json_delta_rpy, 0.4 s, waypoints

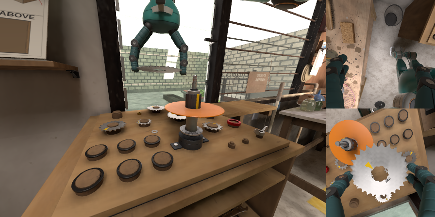R 458 -194 204, -3 9 -100, 47 88 7, 108, tips 0 -65 146, 12 61 147, -12 61 147. L 301 367 361, 0 0 -100, 0 -100 0, 126, tips 0 75 145, 12 -74 147, -12 -74 147. Base. Head -30 16. Camera 180 -47 181, 83 -48 -27, -50 -87 0

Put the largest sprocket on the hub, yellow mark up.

{"right": {"position": {"x": -81.7, "y": -36.2, "z": 3.0}, "rotation": {"roll": 0.4, "pitch": 3.3, "yaw": -16.9}, "grip": 0.74, "thumb": {"thumb_x": 0.0, "thumb_y": 9.4, "thumb_z": 1.6}, "index": {"index_x": 0.0, "index_y": -7.5, "index_z": 1.0}, "middle": {"middle_x": 0.0, "middle_y": -7.5, "middle_z": 1.0}}, "left": {"position": {"x": -0.1, "y": 0.0, "z": 0.2}, "rotation": {"roll": 0.1, "pitch": 0.0, "yaw": 0.0}}, "base": {"forward": -0.1, "left": 0.0, "turn_left": 0.0}}
